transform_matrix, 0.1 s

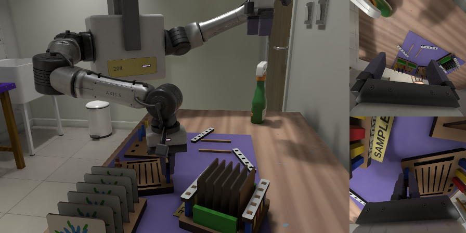R 641 -84 68, 0 0 -100, -29 -96 0, 9. L 452 339 378, 0 0 -100, 95 -31 0, 94. Base. Camera 1218 -311 413, -87 38 -32, 41 91 -3
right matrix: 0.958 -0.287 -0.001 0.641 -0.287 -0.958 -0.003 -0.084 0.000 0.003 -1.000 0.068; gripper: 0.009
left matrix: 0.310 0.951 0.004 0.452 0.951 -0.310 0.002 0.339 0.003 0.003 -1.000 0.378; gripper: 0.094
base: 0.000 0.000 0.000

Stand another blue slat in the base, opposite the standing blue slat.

right matrix: 0.958 -0.287 -0.002 0.641 -0.287 -0.958 -0.003 -0.084 -0.001 0.004 -1.000 0.068; gripper: 0.021
left matrix: 0.310 0.951 0.002 0.450 0.951 -0.310 0.002 0.340 0.003 0.001 -1.000 0.378
